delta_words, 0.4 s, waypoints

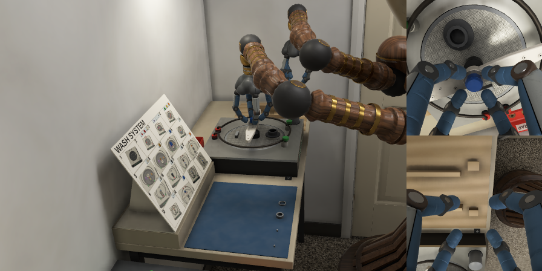R 363 631 1860, 0 100 0, 50 0 -87, 68, tips 0 -44 178, 44 0 178, 0 44 179, -44 0 179. L 131 667 1540, -1 100 0, 11 0 -99, 40, tips 0 30 178, 30 0 178, 0 -31 178, -30 0 179. Camera 1679, -4 43 90, 100 10 0

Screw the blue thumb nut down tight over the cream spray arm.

R right 0 close 1t500500500i500500500m500499500r500500500 L right 1 ccw 46t500500500i501500500m500500500r500500500
